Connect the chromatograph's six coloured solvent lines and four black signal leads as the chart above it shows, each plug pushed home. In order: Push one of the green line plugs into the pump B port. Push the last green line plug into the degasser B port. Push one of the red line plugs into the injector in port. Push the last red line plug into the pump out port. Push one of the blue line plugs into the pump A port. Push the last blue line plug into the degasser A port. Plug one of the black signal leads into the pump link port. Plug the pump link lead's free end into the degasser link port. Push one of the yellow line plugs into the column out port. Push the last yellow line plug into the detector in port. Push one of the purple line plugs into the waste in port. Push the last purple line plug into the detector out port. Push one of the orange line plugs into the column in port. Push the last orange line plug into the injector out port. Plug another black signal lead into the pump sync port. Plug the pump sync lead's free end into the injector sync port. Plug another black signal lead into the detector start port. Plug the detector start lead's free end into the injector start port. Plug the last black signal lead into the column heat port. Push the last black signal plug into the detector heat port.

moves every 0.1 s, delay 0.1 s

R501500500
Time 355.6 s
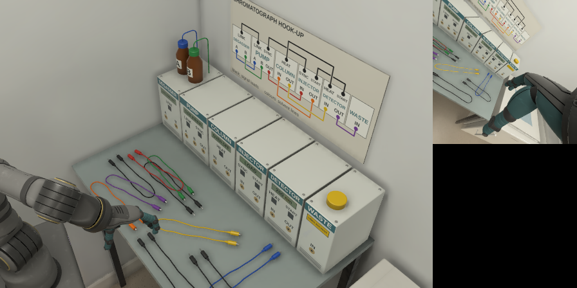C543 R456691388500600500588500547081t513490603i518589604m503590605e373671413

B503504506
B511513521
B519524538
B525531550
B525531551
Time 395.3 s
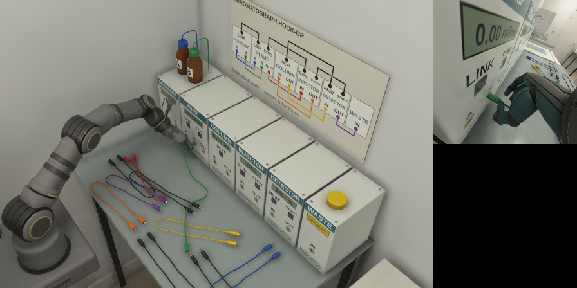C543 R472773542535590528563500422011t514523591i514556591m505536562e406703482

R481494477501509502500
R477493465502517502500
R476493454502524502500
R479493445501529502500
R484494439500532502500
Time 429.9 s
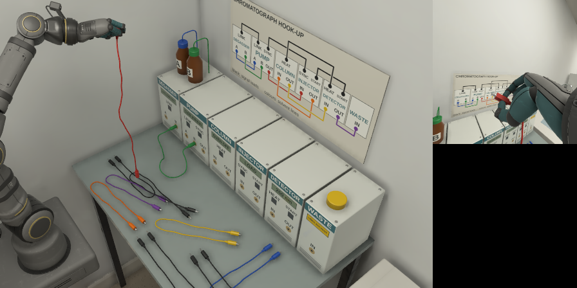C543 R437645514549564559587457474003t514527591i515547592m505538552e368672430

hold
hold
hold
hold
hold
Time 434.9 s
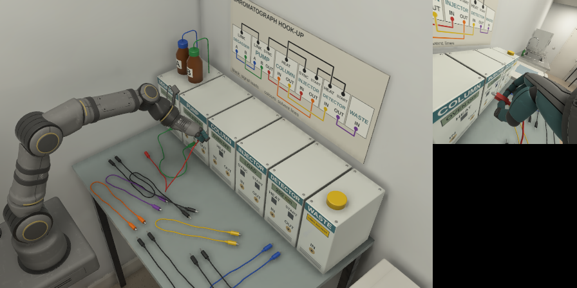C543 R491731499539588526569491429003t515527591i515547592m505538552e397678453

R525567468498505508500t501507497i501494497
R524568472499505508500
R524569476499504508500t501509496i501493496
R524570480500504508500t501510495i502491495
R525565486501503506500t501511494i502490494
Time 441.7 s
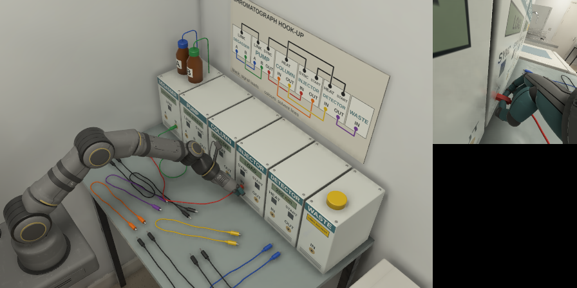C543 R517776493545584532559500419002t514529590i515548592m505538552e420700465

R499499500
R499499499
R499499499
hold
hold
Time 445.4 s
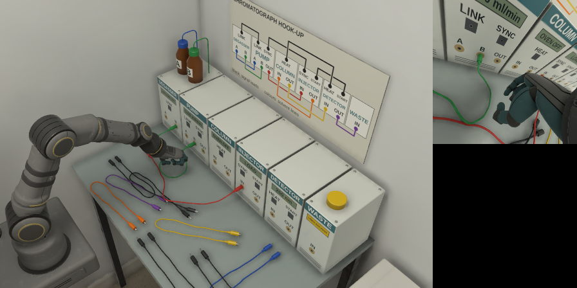C543 R458772522488598518598508520010t514524590i515555591m505536562e402680453

R454515552509465501500e511508509
R460520545512469503500e516511509
R467524537515474504500
R476526526517480505500
R484524518518486506500
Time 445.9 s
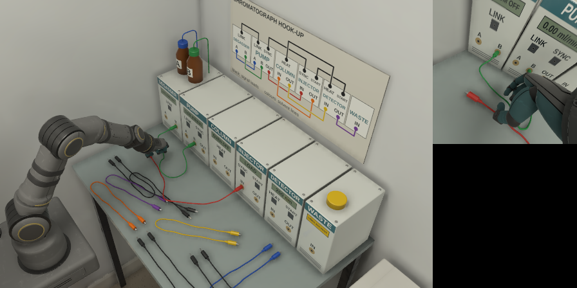C543 R443779539477594525582505557010t515524590i515555591m505536562e407684456

R491520510515491505500
R495514505511495503500
R498508502
hold
hold
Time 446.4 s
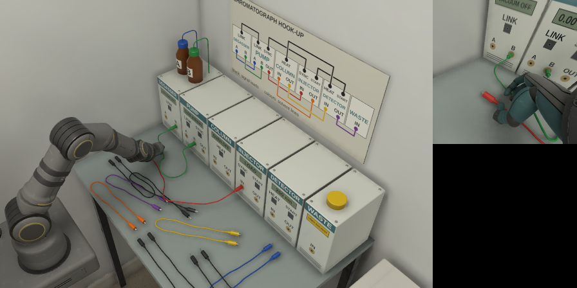C543 R440784542470589535577500564010t515524590i515555591m505536562e410687459

R501500499501500501500
R501500499
hold
hold
R497504504500502500500
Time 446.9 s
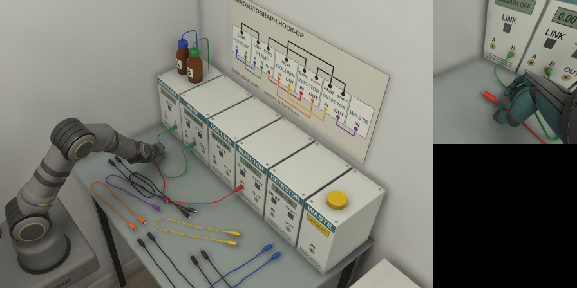C543 R440785542470588536577500564010t515524590i515555591m505536562e410687459

R494507508500504500500
R491511512500507500500
R491512513500509499500
R493511511500509499500
R495508508
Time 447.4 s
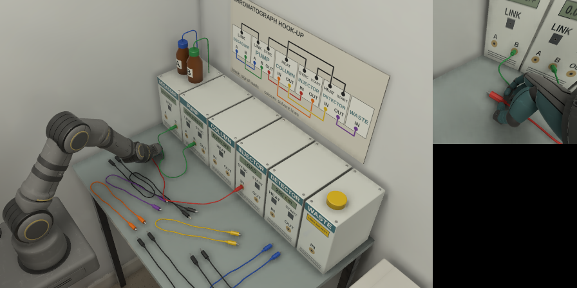C543 R437789546472588538581500558010t515524590i515555591m505536562e403688468

R498504504500504499500
hold
hold
hold
hold
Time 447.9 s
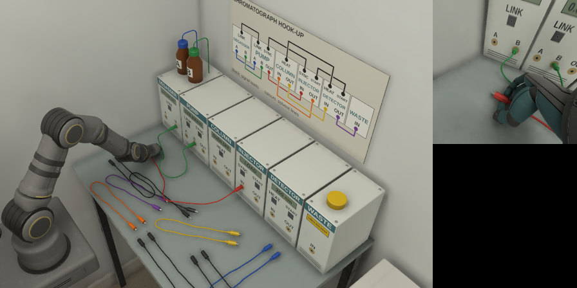C543 R436789547475588539583500555010t515524590i515555591m505536562e401688471

Rt500502500i500498500
Rt500505500i500495500
hold
Ri500495500
Ri501495500
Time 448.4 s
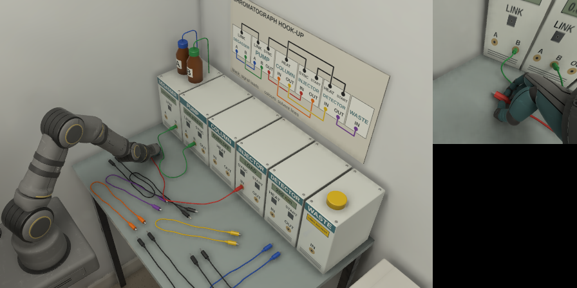C543 R436789547475588539583500555004t515527590i515551592m505536562e400688471

Rt499498500i500499500
Rt500500499i501498498m500500499
Rt500504498i501496497m500500497
R500500500t501505498i501495497e497500502
R500497500t500505498m500500497e496499501
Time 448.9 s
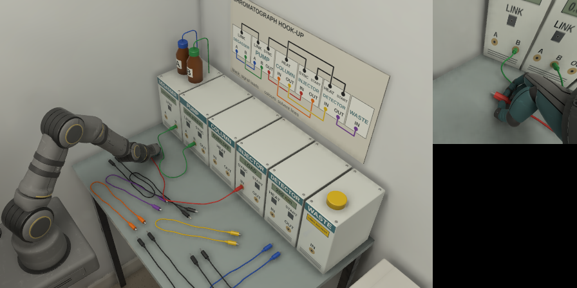C543 R436790547475588539583500555003t515527589i516549591m505536560e400688471

R500493500t500503500i500497500m500500497e495496499
R500487500t500502500i500498500e494493495
R501482499m500500497e495491491
R501478499e496490487
R501477499m500501498e498490485
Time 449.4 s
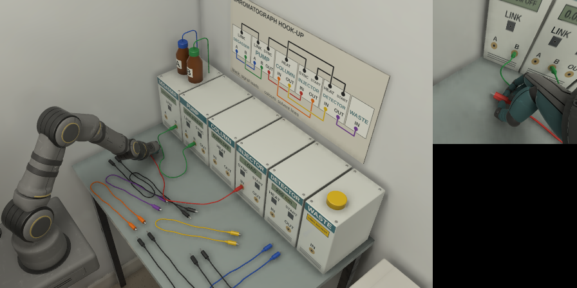C543 R436785547475588539583499555003t515527590i515549592m505536556e398686469

R501482500e499492488
hold
hold
hold
hold
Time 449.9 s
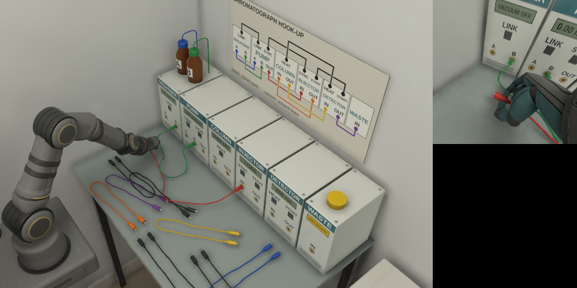C543 R436781547475588539583499555004t515527590i515549592m505537555e398684466

R502497498495503501500t501504498i501496498
R505494497490506502500t501506497i501494497
R510490494484512502500t501507497m500500499
R515486490479517502500m500500498
R521484483477522501500t501506498
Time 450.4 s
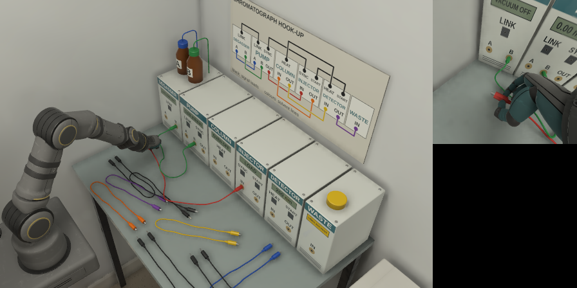C543 R439779545476593530588508546003t515528590i515549591m505537554e398683465

R525483477478525500500t501507497i501493497
R528485471480527499500t501509496i502492496
R529487468482528498500t501510495i502490495
R530490467485529496500t501511495i502489494
R531493467488530495500t502512494i502488493
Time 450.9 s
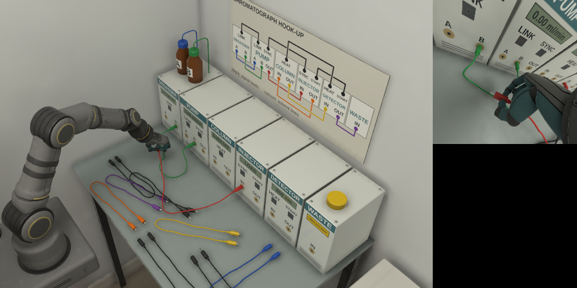C543 R449774535484598511598514510002t515529590i516548591m505537553e397683466

R533495468491531493500t502513494
R535497471494531492500
R538499478499531491500
R540502486503531490500
R541505497507531490500
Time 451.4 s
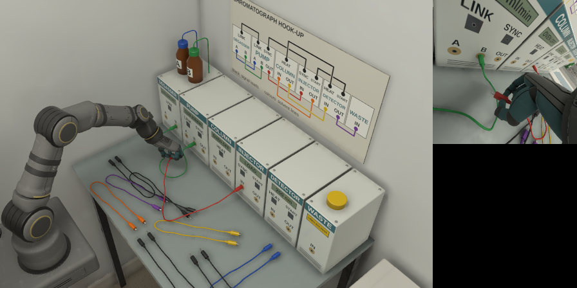C543 R463773525498600509595505469002t515529590i515548591m505537553e398687470

R540508506511531490500
R536508511514531489500
R530507513515530487500e505527525
R524505511515529485500e499524524
R518503510514526485500
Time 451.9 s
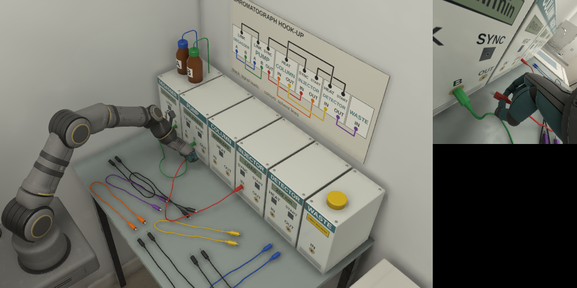C543 R477775529518596522575501434002t515529590i515548591m505537553e402697479

R512502507511521487500
R508501505508515490500
R505500503
Rt501509496i502491495m500501499
Rt501505498i501495497
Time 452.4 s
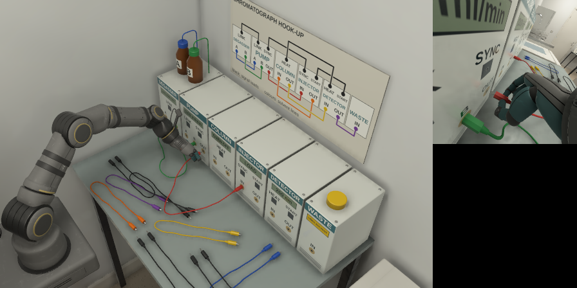C543 R480776531535590527561500421002t515529590i515548591m505538553e401701484

hold
Ri501494497
hold
hold
R501501500501500500500
